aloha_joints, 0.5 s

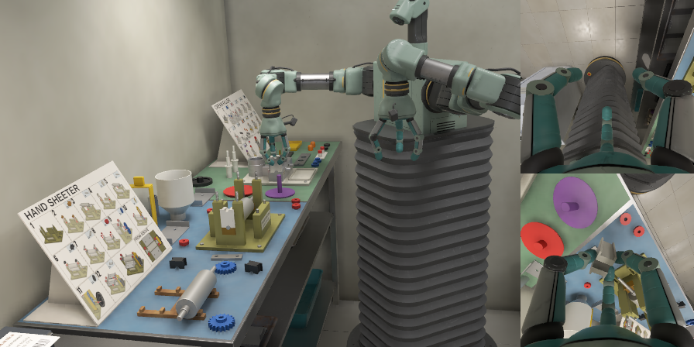R joints 92 37 -88 108 -124 114 140, 468 -163 153, -1 -1 -100, 29 96 -1, 21, tips 0 -26 147, 15 8 146, -10 9 146. L joints 111 72 -85 123 -121 137 -7, 346 359 270, -1 0 -100, 98 -18 -1, 82, tips 0 49 147, 42 -24 147, -42 -25 147. Torso joints 388. Base. Camera 1205 1601 669, -35 -90 -28, -92 38 -7
[1.944, 1.259, -1.487, 2.151, -2.119, 2.386, -0.126, 0.57, 0.000, 0.049, 0.147, 0.042, -0.024, 0.147, -0.042, -0.025, 0.147, 1.610, 0.650, -1.535, 1.880, -2.172, 1.992, 2.436, 0.15, 0.000, -0.026, 0.147, 0.015, 0.008, 0.146, -0.010, 0.009, 0.146, 0.388, 0.000, 0.000, 0.000]

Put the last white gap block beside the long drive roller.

[1.944, 1.257, -1.486, 2.151, -2.118, 2.387, -0.124, 0.58, 0.000, 0.049, 0.147, 0.042, -0.024, 0.147, -0.042, -0.025, 0.147, 1.610, 0.651, -1.535, 1.879, -2.171, 1.991, 2.434, 0.05, 0.000, -0.008, 0.140, 0.012, -0.002, 0.143, -0.008, -0.002, 0.142, 0.388, 0.080, 0.125, -0.279]
